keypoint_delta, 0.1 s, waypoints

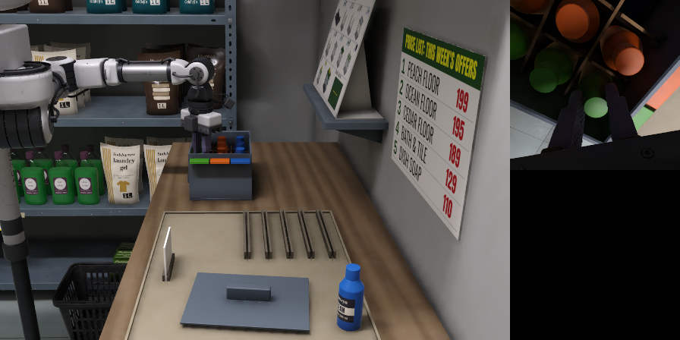R -138 468 1392, 0 100 0, 73 0 -69, 23. Base. Camera 587, 0 34 94, 100 -1 0

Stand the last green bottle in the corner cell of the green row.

R500500500493499507508499493 B500500500
